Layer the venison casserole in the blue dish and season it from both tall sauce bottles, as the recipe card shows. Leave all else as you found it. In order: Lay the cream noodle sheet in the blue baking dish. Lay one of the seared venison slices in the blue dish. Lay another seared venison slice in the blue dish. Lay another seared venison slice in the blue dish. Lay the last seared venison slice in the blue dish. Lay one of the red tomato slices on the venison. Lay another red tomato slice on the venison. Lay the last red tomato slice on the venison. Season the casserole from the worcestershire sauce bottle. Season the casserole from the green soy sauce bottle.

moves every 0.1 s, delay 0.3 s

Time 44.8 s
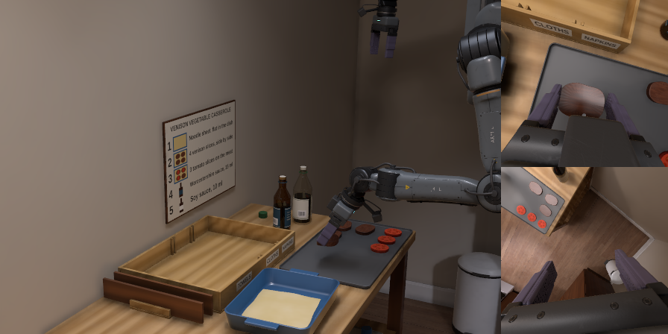C516 R612561816493600501469497595094e691486822 L551678685455587520539499592073e650622623

L472499456
L472499455
L472499455
L472499455
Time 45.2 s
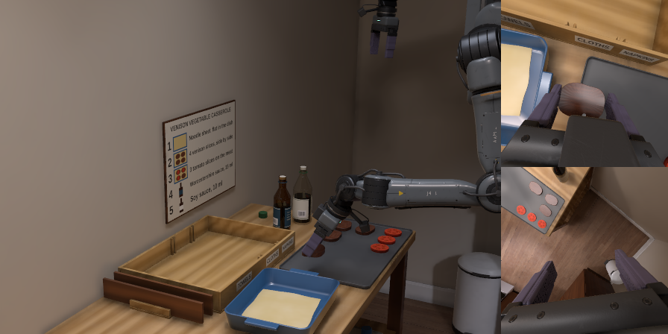C516 R612561816493600501469497595094e691486822 L538678666454586520539499592073e647622625

L472499455500501501500
L472499455
L473499455
L473500456
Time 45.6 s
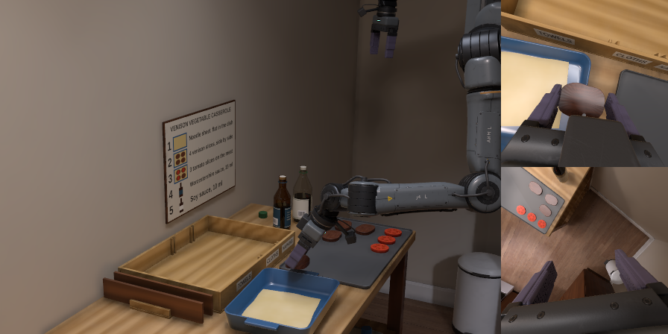C516 R612561816493600501469497595094e691486822 L526677646454586520539499592073e636622622

L473504457
L476512461
L482523470
L488530480
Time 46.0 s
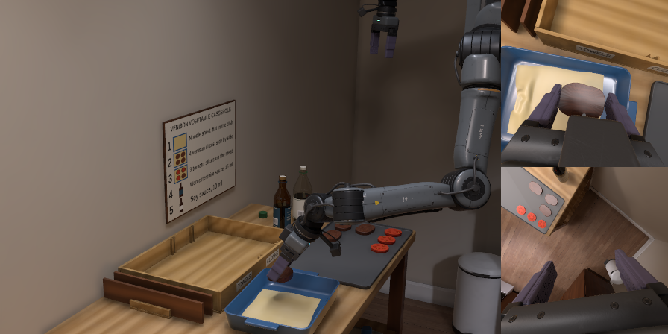C516 R612561816493600501469497595094e691486822 L514677627453586521540500592073e623617614

L492530487
L495524491
L498518495
L500512499500500501514
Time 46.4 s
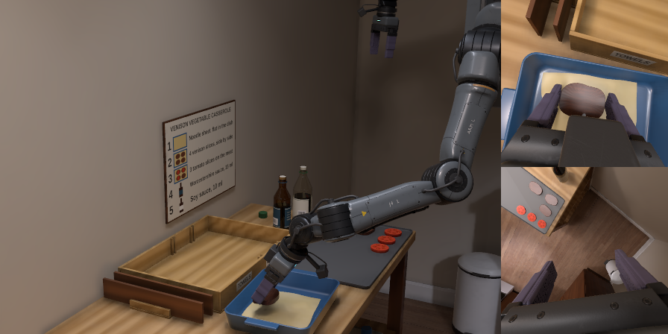C516 R612561816493600501469497595094e691486822 L505686613453586521540499592073e611612611

hold
L501502500
hold
hold
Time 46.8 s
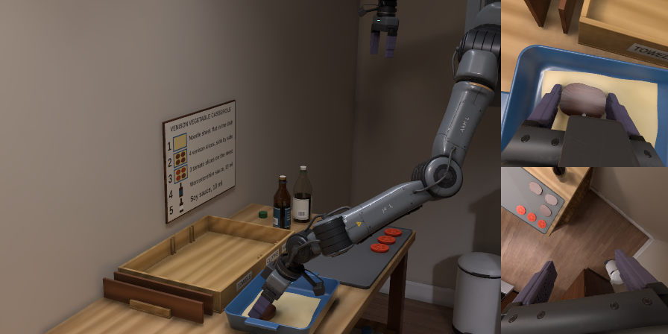C516 R611561816493600501469497595094e691486822 L503694610453585521540500592073e606610612

hold
hold
hold
L500494502
L502487505
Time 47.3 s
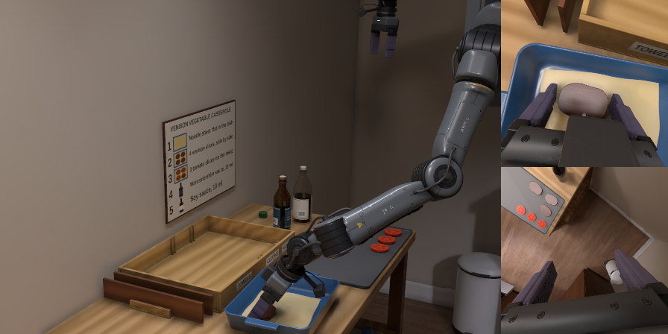C516 R612561816493600501469497595094e691486822 L504695610452585521540500592087e606610612

L505477510
L509469516500501499506
L513468526e523511506
L517473534
